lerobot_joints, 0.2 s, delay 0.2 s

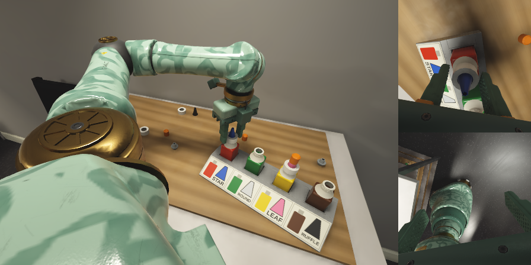R joints 144 70 -113 123 -109 122 -158, 366 -319 267, 0 1 -100, -22 -98 -1, 110. L joints 95 84 -86 123 126 -111 166, 374 389 127, 0 0 -100, 100 1 0, 44. Torso joints 314. Base. Head 63 42. Camera 113 75 497, 33 66 -67, 89 -45 0
{"right_j1.pos": 143.6, "right_j2.pos": 70.1, "right_j3.pos": -113.1, "right_j4.pos": 123.1, "right_j5.pos": -108.6, "right_j6.pos": 122.4, "right_j7.pos": -157.7, "right_grip.pos": 100, "left_j1.pos": 95.0, "left_j2.pos": 83.6, "left_j3.pos": -86.4, "left_j4.pos": 123.1, "left_j5.pos": 125.8, "left_j6.pos": -110.8, "left_j7.pos": 166.2, "left_grip.pos": 40, "t1.pos": 314.3, "forward.pos": 0.0, "left.pos": 0.0, "turn_left.pos": 0.0, "pan.pos": 63.3, "tilt.pos": 41.9}

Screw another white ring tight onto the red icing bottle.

{"right_j1.pos": 143.6, "right_j2.pos": 70.1, "right_j3.pos": -113.0, "right_j4.pos": 123.1, "right_j5.pos": -108.6, "right_j6.pos": 122.4, "right_j7.pos": -157.6, "right_grip.pos": 100, "left_j1.pos": 94.9, "left_j2.pos": 83.6, "left_j3.pos": -86.5, "left_j4.pos": 123.1, "left_j5.pos": 125.7, "left_j6.pos": -110.7, "left_j7.pos": 166.0, "left_grip.pos": 24, "t1.pos": 314.3, "forward.pos": 0.0, "left.pos": 0.0, "turn_left.pos": 0.0, "pan.pos": 63.2, "tilt.pos": 41.9}
